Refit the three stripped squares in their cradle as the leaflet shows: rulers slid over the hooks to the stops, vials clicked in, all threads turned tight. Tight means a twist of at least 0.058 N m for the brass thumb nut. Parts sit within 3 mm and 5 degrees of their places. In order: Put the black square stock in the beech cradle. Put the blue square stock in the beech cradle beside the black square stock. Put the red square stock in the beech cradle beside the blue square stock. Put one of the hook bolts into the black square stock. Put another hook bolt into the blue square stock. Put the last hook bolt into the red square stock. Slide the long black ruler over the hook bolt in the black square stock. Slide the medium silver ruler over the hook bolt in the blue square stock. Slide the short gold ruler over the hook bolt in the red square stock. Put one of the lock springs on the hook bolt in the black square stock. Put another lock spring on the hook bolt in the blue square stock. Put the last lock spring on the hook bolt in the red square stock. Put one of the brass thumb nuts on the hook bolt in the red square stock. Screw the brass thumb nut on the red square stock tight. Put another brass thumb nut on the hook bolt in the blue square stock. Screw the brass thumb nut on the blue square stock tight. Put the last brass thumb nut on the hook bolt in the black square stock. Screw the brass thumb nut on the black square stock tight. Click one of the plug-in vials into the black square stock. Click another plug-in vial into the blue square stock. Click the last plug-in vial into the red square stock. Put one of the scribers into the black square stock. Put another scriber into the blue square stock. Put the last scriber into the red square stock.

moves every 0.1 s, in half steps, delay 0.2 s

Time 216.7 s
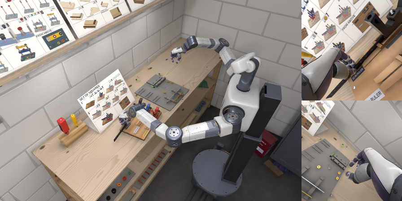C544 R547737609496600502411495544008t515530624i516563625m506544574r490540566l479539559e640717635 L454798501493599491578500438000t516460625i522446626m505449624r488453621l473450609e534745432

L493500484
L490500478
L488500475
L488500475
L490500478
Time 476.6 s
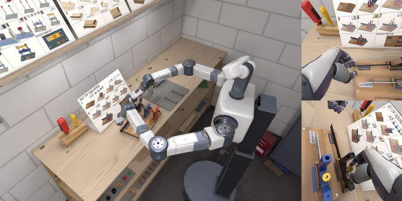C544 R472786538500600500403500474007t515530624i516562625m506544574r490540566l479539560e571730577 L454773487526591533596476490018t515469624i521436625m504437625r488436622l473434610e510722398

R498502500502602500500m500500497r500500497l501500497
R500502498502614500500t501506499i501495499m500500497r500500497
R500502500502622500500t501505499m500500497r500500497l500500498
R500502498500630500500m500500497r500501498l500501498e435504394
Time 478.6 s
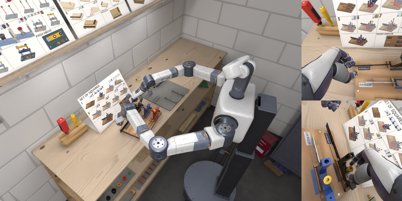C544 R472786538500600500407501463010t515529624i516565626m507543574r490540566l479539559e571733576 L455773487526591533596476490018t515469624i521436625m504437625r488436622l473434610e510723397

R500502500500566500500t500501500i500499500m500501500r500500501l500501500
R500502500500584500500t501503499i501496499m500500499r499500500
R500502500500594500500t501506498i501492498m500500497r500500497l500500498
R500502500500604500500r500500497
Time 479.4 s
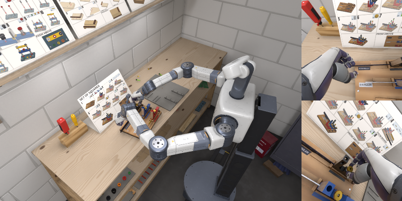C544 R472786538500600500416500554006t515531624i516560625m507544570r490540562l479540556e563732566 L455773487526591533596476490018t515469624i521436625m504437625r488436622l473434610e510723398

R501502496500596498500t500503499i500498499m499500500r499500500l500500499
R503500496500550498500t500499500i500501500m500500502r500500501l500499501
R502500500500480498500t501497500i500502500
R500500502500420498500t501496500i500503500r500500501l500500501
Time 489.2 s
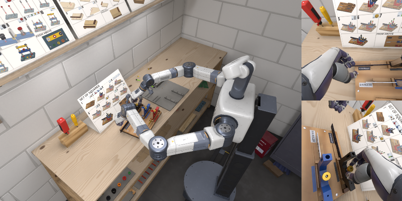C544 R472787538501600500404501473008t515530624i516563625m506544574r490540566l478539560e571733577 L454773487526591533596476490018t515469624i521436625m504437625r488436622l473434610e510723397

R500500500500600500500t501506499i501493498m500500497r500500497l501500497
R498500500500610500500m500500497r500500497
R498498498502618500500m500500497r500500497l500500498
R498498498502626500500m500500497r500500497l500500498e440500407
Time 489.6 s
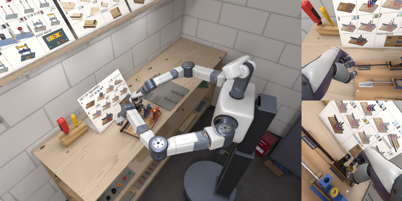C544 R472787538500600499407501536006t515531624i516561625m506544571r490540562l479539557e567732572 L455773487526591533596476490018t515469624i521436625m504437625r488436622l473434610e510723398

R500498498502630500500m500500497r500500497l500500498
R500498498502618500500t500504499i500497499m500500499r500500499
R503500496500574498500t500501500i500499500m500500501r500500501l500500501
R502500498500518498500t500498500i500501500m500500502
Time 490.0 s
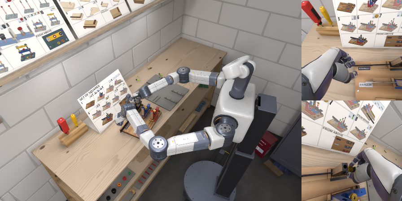C544 R472787538499600500464500593007t515531624i516562625m507544567r490540559l479539554e556733553 L454773487526591533596476490018t515469624i521436625m504437625r488436622l473434610e510723398

R502500500500448498500t500496500i500503500
R502500502500398500500e546494602
R502502502500372500500m500500501r500500501l500500501
R502500500498370500500i500502500m500500502r500500502l500500502
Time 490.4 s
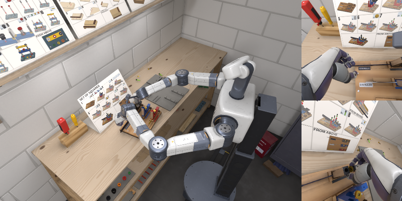C544 R472787538500600500446500584011t515528624i516564625m507544569r491540561l479539555e558733558 L454773487526591533596476490018t515469624i521436625m504437625r488436622l473434610e510722398

R502502498498378500500m500499503r500501503e556494582
R500500498498386500500t500499500i499502500m500499503r500501503l500500502
R498498500500396502500m500500502r500500502e531488541
R498498502498406502500m500500502r499500502l500500502
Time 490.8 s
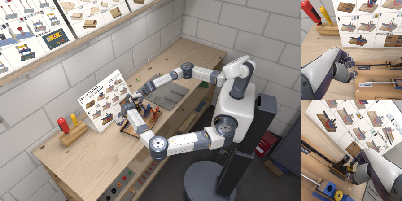C544 R472787538501600501402501519013t515527624i516566625m507543572r491541564l478539558e569731574 L455773487526591533596476490018t515469624i521436625m504437625r488436622l473434610e510723397

R498498502498414502500t500502500i500499500
R498498500498436502500t500504500i500496500r500500501l501500501
R498498500t500504500
R500500500498512500500t500503500i500496500
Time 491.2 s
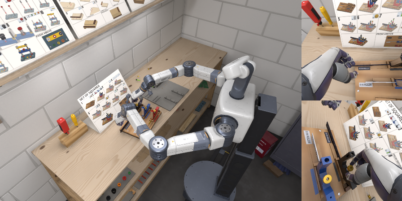C544 R472787538500600501407500463011t515528624i515566625m507543574r490540566l478539560e571732576 L455773487526591533596476490018t515469624i521436625m504437625r488436622l473434610e510723397

R502502500500552500500t501503499i501497499m500500499r500500499l500500499
R500500498500576500500t501506498i501494498m500500497r500500497l500500497
R500500498500590500500
R498498500500600500500m500500497r500500497l501500497
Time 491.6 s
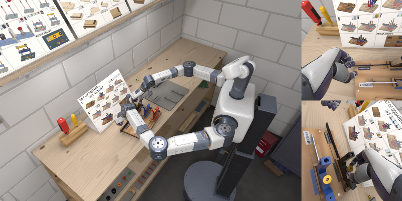C544 R472787538500600500401500486006t515532624i516563625m507543573r490540565l479539558e571731577 L455773487526591533596476490018t515469624i521436625m504437625r488436622l473434610e510723398

R498498500500610500500m500500497r500500497
R498498498500618500500m500500497r500500497l500501498
R500498498502628500500m500500497r500500497l500500498
R500498498502632500500
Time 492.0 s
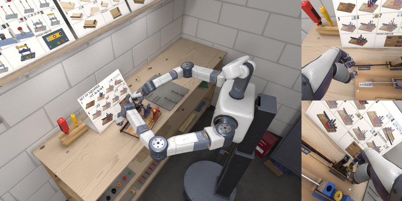C544 R472787538500600499416501554006t515532623i516562625m507544569r490540561l479540555e564731569 L455773487526591533596476490018t515469624i521436625m504437625r488436622l473434610e510723398

R500498498502618498500t500503499i500497499l500500499e445500382
R501500496500574498500t500501500i500499500m500500501r500500501l500500501
R502498498502516498500t500498500i500502500
R502500500500448498500
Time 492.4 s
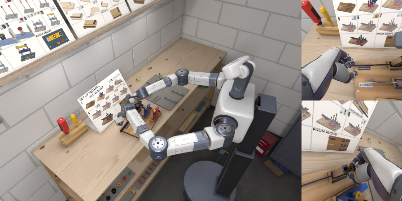C544 R472787538500600500474500597006t515532623i515563625m507543567r491540559l479540554e554732549 L454773487526591533596476490018t515469624i521436625m504437625r488436622l473434610e510723398

R502500502500398500500e546494602
R502502502500374500500
R502500500500370500500
R500500498498376500500e554498580
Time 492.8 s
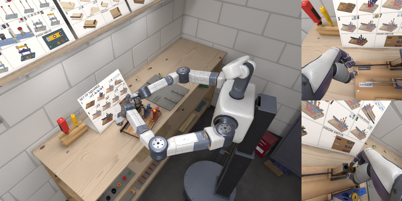C544 R472787538500600500430500571009t515530623i516564625m507544568r491540560l479540555e561731564 L455773487526591533596476490018t515469624i521436625m504437625r488436622l473434610e510722398

R500498498498386500500e542486559
R500498500498396502500t500498500i500501500m500500502r500500502l500500502
R500498502498408502500t500497501i500502501l500500503
R498500502498414502500m499500502r500500502l500500503
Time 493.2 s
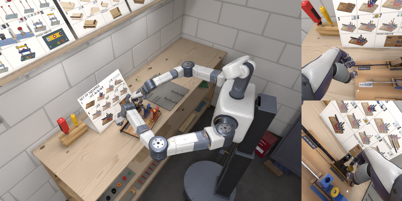C544 R472787538501600501400501502009t515530623i516565625m507543569r491540561l478540555e570730576 L455773487526591533596476490018t515469624i521436625m504437625r488436622l473434610e510723397

R498498502498438502500m499500502r500500502
R498498500498468502500t500499500i499501500m500500502r500500502l500500502
Rm500500502r500500502
Rm500500502r500500502
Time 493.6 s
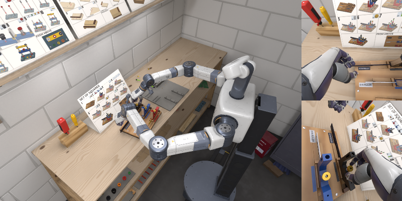C544 R472787538500600500408500460013t515527624i515567626m506543571r491540564l478539558e571732576 L454773487526591533596476490018t515469624i521436625m504437625r488436622l473434610e510723397

Rm500500502
Rt500504500i500494500
R498502500
R498502500500508500500t500504500
R498500500500534500500i501496499
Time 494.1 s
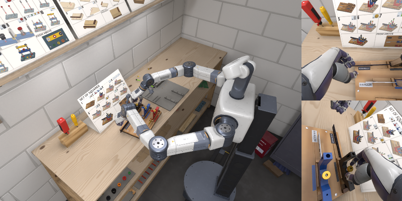C544 R472787538500600500409500460010t515528624i515565626m507543574r491540566l478540559e571733576 L454773487526591533596476490018t515469624i521436625m504437625r488436622l473434610e510723398

R500500500500564500500t501506499i501492498m500500498r499501498l501500498
R500500500500580500500t501508498i501491497m500500497r500500497
R500500500500594500500t501509498m500500497r500500497l501500497
R500500500500602500500i501492498m500500497r500500497
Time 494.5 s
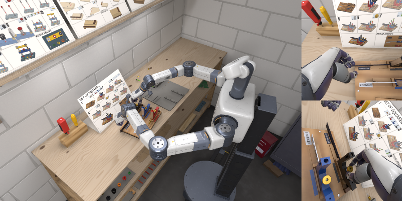C544 R472787538500600500401500486006t515531624i516561625m507543572r490541564l479540558e570731577 L455773487526591533596476490018t515469624i521436625m504437625r488436622l473434610e510723398

R500498498500614500500m500500497r500500497l501500498
R498500498500622500500m500500497r500500497l500500498e440500417
R498500498502628498500t501506498i501494498m500500497r500500497l500500498
R498498498502630498500t501504499i501496499
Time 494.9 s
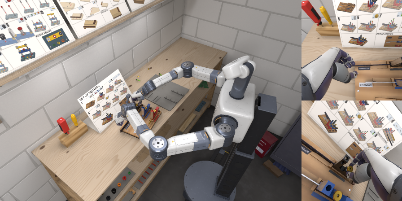C544 R472787538500600499415500553006t515531624i515561625m507543569r490540561l479540555e563731567 L455773487526591533596476490018t515469624i521436625m504437625r488436622l473434610e510723398

R503500496500602498500t500502500i500498500m500500499r500501500
R503500496500556498500t500500501i499500500m500500502r500500502l500500501
R502500500500488498500t500498500i499502500m500500502
R500500500500424500500t501496499i500504499r500500501e534494580
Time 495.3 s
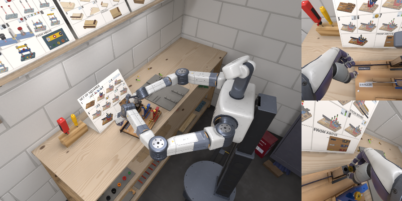C544 R472787538499600500474500597007t514530624i515562626m507544566r491540559l479540554e554732549 L454773487526591533596476490018t515469624i521436625m504437625r488436622l473434610e510723398

R502502502500384500500t501496499
R504500503500370500500i500504500m500500502r500500502l501500502e560488613
R502500500500372500500t500499500l501499502
R500500498498380500500m500500502r499500503l500500503
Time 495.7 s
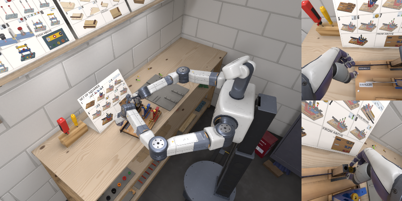C544 R472787538500600500431500573013t515527624i515565625m507544568r491540561l479540555e562731565 L455773487526591533596476490018t515469624i521436625m504437625r488436622l473434610e510723398

R500500498498390500500m499500502l500500502e537490550
R500500500498402502500m499500502r500500502l500500502
R498498502498412502500m500500502r500500502
R498500500498422502500t500504501i500495500m500500503r500500502l500500501
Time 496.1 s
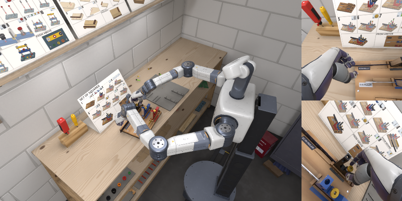C544 R472787538501600501400501503014t515526624i515567626m506543571r490540564l479539558e570729576 L455773487526591533596476490018t515469624i521436625m504437625r488436622l473434610e510723397

R498498500498448502500
R500500500498480502500t500505500i500495500
R500500500500524500500t500504499i500495499e504502503
R502502500500558500500t500502500i500499500e506510503
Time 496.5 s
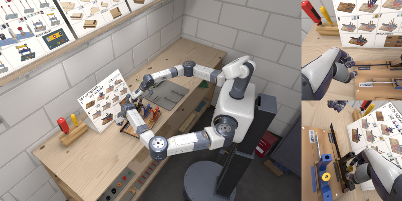C544 R472787538500600500408500460009t515529625i515563626m506543574r490540566l478539559e570732576 L454773487526591533596476490018t515469624i521436625m504437625r488436622l473434610e510723397

R500500500500578500500
R500500500500592500500
R498500500500600500500
R498500498500610500500t501502499
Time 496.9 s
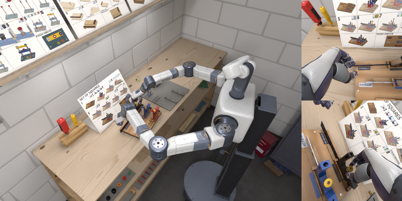C544 R472787538500600500400500497007t515531625i515563626m506543574r490540566l478539559e570732576 L455773487526591533596476490018t515469624i521436625m504437625r488436622l473434610e510723398

R498500498500620500500i500498499
R498500498502628500500e437502401
R498500498502632498500t501502499
R500498498502610498500t501496500i499505500
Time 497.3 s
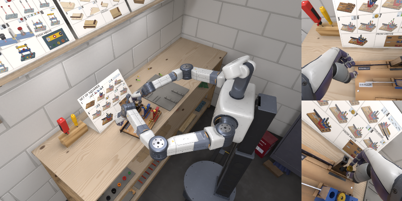C544 R472787538500600499425500566007t515531624i515562625m506543574r490540566l478539559e561734563 L455773487526591533596476490018t515469624i521436625m504437625r488436622l473434610e510723398

R503500496500566498500i499506500
R502500498500502498500t501495500i500506500
R502500502500436498500t500498500i500502500e526494566
R501500504500390500500
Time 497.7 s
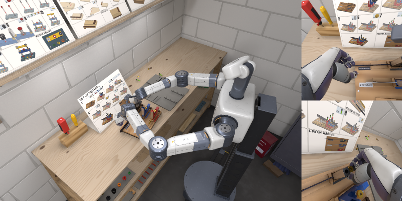C544 R472787538500600500476500597012t515527624i515566625m506543574r490540566l478539559e554734549 L454773487526591533596476490018t515469624i521436625m504437625r488436622l473434610e510722398

R504500503500372500500
R502502498500372500500e561498597
R500500498500380500500
R498498498498388500500e541488555
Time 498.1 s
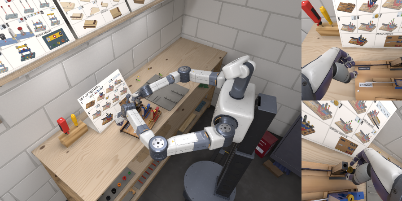C544 R472787538500600500419500559014t515526624i515568625m506543574r490540566l478539559e565733569 L455773487526591533596476490018t515469624i521436625m504437625r488436622l473434610e510723398

R500498500498398502500
R500498502498408502500
R500500502498418502500t500505500i500496500
R498500500498442502500e500504498
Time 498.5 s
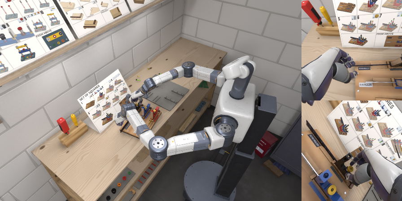C544 R472787538501600501400501491014t515526624i515568625m506543574r490540566l478539559e571732576 L454773487526591533596476490018t515469624i521436625m504437625r488436622l473434610e510723397

R498500498498474502500t499505500i500495500
R498498498500520502500t500503499i500497499e502502502
R500500500500558500500t500501500i500498500
R502500500500580500500t500503499i500497499m500500499
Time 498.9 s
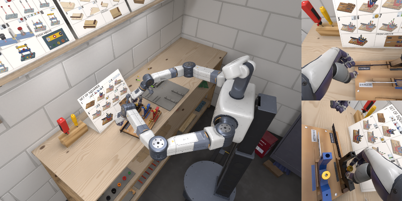C544 R472787538500600500408500460008t515531624i515564625m506543574r490540566l478539559e570733576 L454773487526591533596476490018t515469624i521436625m504437625r488436622l473434610e510722397

R500500500500592500500t501508498i501493498m500500497r500500497l500500498
R498500498500602500500i501492498l501500497
R498500498500612500500m500500497r500500497e457496447
R498500498502622500500m500500497r500500497l501501497
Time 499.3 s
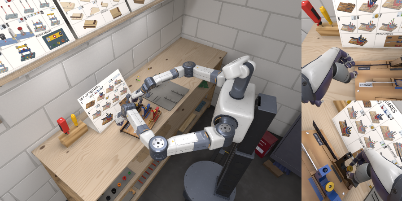C544 R472787538500600500401500513006t515532624i515562625m506543572r490540564l478539558e569733574 L455773487526591533596476490018t515469624i521436625m504437625r488436622l473434610e510723398

R498498498502626500500m500500497r500500497
R498500498502630498500t502508498m500500497r500500497l500500498e437502380
R500500498502608498500t501504499i500496499m500500499r500500499
R503500496502564498500t500501500i500499500m500500501r500500501l500500501
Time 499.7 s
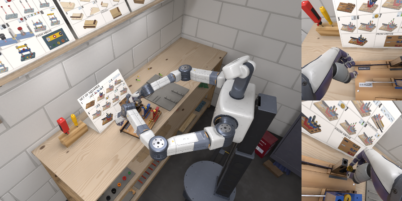C544 R472787538499600499441500581006t514532624i515562625m506544569r490540561l479540555e558733557 L455773487526591533596476490018t515469624i521436625m504437625r488436622l473434610e510723398

R502500498500504498500t500498500i500502500m500500502
R500500500500436498500t500496500i500503500r500500502
R500500502500390500500r500500501e550492609
R502502502500372500500
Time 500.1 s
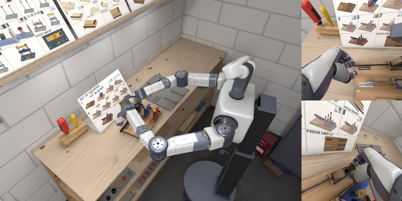C544 R472787538500600500468500595008t514530624i515564625m506544570r490540561l479540555e556733553 L454773487526591533596476490018t515469624i521436625m504437625r488436622l473434610e510723397

R504500501500374500500t501499500i500501500m500500501r500500501l500500501
R502500498500378500500t501499500i500501500m500500502r500500502l500500502
R500500498498386500500i500501500m500500502l500499502e542488557
R498500500498398500500m500500502r500500502l501499502
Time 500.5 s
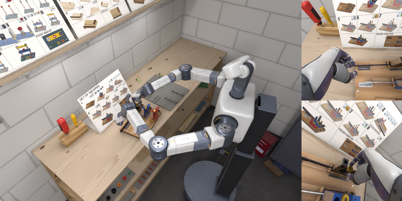C544 R472787538500600501409500542012t514528624i515566625m507544571r490540562l478540556e567732572 L455773487526591533596476490018t515469624i521436625m504437625r488436622l473434610e510723397

R498498502498410502500i499501500m500500502r500500502l500500502
R498498502498418502500t500504501i500495500m500500502l500500502
R500500502498442502500i500495500
Rt500502500i500498500
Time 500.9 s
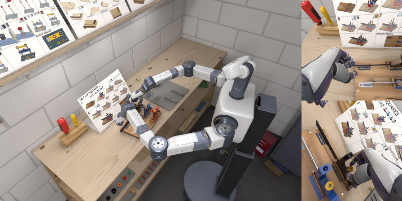C544 R472787538501600501403501477013t515527624i515567626m507544573r490540565l479539559e570732576 L455773487526591533596476490018t515469624i521436625m504437625r488436622l473434610e510723397

R500502500500520500500t501505499i501494499l501500499
R500500500500558500500t501506498i501493498m500500497r500500498l501500497
R500498500500580500500t500504499i500495499r500500497
R500500498500592500500t500505499i500496499m500500497l500500497
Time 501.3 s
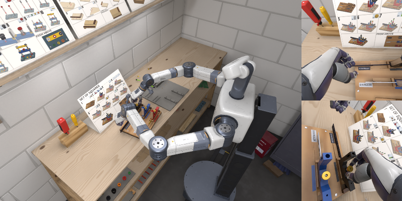C544 R472787538500600500405500469007t515531624i516562626m507544574r490540565l479539559e571732577 L454773487526591533596476490018t515469624i521436625m504437625r488436622l473434610e510723397

R500498498500602500500i501496499m500500497r500501498l500501498
R498500498500612500500t501505499i501495499m500500497r500501498
R498500500502620500500l500501499
R498500498502626500500t501504499i500496499r499501499
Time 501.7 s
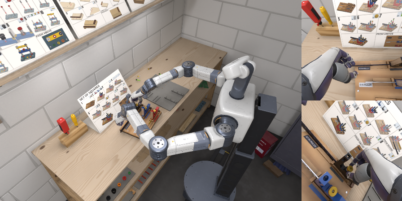C544 R472787538500600499405501531007t514531624i516562626m507544570r491540562l479540556e566731571 L455773487526591533596476490018t515469624i521436625m504437625r488436622l473434610e510723398

R500498498502630500500t502503499i500497499e433504379
R501500496502610498500t501502500i500498500
R501500496502566498500t500501500i501500500r501500500
R502500498500502498500t500498500i500502500
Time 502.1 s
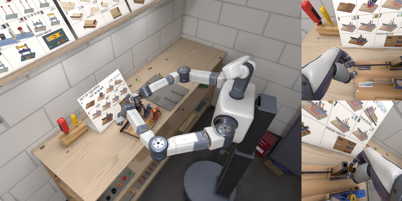C544 R472787538499600499459500591007t514531624i515562626m507544568r490541561l479541555e555732552 L455773487526591533596476490018t515469624i521436625m504437625r488436622l473434610e510722398

R502500500500436498500t500496500i500503500e528492568
R502502502500392498500t500495500i499504500
R502502502500372500500t501497500m500500502r500499502l500500501
R502500500498372500500t501499500i500502499m500499503r499499503l500499503e563496599
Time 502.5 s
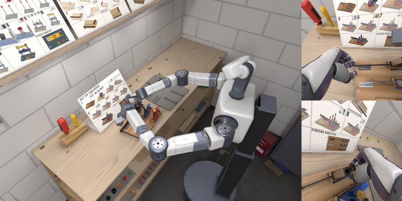C544 R472787538500600501451500587011t514528624i516565626m507544568r491541561l479540555e558732559 L454773487526591533596476490018t515469624i521436625m504437625r488436622l473434610e510723397

R500498500498380500500m500499503l500498503
R500498500498388500500m499500502r500500502l500499503e541490555
R498500500498398502500m499500502r500500502
R498498502498408502500m500500502r500500502
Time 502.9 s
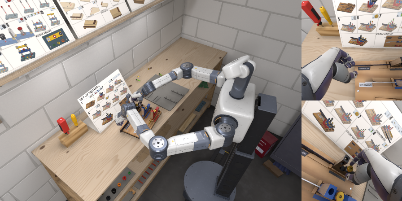C544 R472787538501600501403501524014t515526624i515567625m507543571r490540564l478539558e568731574 L455773487526591533596476490018t515469624i521436625m504437625r488436622l473434610e510722397

R498498502498418502500
R498498500498444502500m500501501e500508498
R500500500498474502500
hold
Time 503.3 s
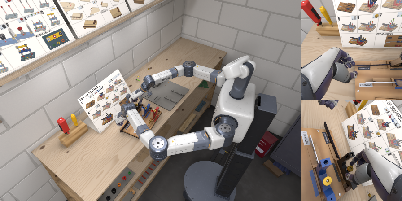C544 R472787538500600501406501465014t515526625i516568625m506543573r490540566l478539559e570732576 L455773487526591533596476490018t515469624i521436625m504437625r488436622l473434610e510723397

R500500500
R500500500500500500500
R498500500t500506500i499496500
R495500503500498500500
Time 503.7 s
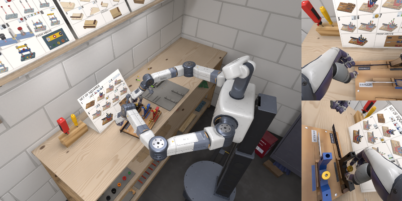C544 R472787538500600500408500460015t515526625i516568625m506544574r490540566l478539559e570732576 L455773487526591533596476490018t515469624i521436625m504437625r488436622l473434610e510723398

R493500503500512500500i500496500
R496502501500542500500t500502499e502508500
R498500500500568500500t501506498i501494498m500500498r500501498l501500499e500512498
R500500498500584500500t501508498i501493498m500500497r500500497l501500497
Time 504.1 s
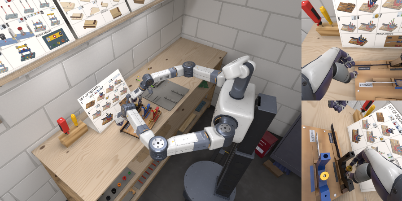C544 R471787538500600500405500469008t514530625i515564625m506544574r490540566l478539559e570732576 L454773487526591533596476490018t515469624i521436625m504437625r488436622l473434610e510723398

R498498498500594500500t502508498i501494498m500500497r500500497
R499500496502604500500m500500497r500500497l501500497
R497500495502614500500t502508498m500500497r500500497
R497500495502624500500m500500497r500500497l500500498e441500413
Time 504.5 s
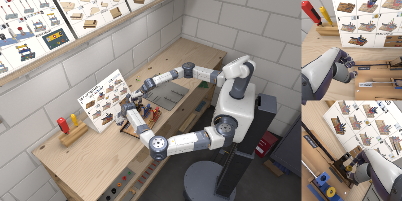C544 R471787539501600499404501529005t513532624i516560624m506544570r490540562l479539556e568734573 L455773487526591533596476490018t515469624i521436625m504437625r488436622l473434610e510723398

R496500497502630500500t503507498m500500497r500500497l500500498
R497500495502628500500t503506499i500496499
R501500494502592498500t501502500i500498500m500500501r500501500
R505500495t500499500i500501500r500500502l500500501
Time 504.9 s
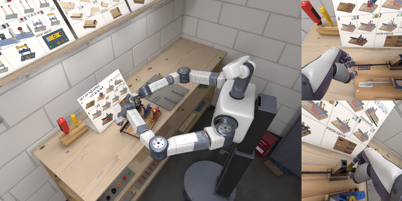C544 R471787539500600499458501591005t512533624i516561624m506544567r491540559l479539553e557734554 L455773487526591533597476490018t515469624i521436625m504437625r488436622l473434610e510723398

R505500497502474500500t500496500i500502500e510496530
R502500498500416500500t501496500
R504500503500380500500
R504500503500370500500i500499500e561496609
